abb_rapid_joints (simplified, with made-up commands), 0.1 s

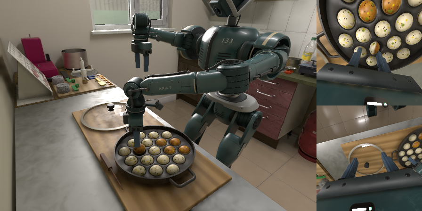R joints 105 56 -84 119 -74 101 -115, 375 -217 265, 0 0 -100, 0 100 0, 68. L joints 88 11 -102 62 94 -78 20, 558 54 75, 0 0 -100, 51 86 0, 43. Torso joints 343. Base. Camera 828 568 508, -52 -73 -45, -82 57 2
T_ROB_R: MoveAbsJ [104.9,55.9,-84.5,118.8,-73.9,101.4,-115.1], v10, fine, tool0;
T_ROB_R: g_MoveTo 68.5;
T_ROB_L: MoveAbsJ [87.9,10.9,-101.7,62.1,93.7,-78.5,20.2], v10, fine, tool0;
T_ROB_L: g_MoveTo 43.3;
Set_torso [342.8];
Set_base [0.0,0.0,0.0];

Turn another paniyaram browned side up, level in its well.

T_ROB_R: MoveAbsJ [104.8,55.9,-84.6,118.9,-74.0,101.3,-115.1], v10, fine, tool0;
T_ROB_L: MoveAbsJ [87.5,3.7,-102.7,48.9,92.4,-79.7,14.8], v600, fine, tool0;
Set_base [0.0,-0.1,0.0];
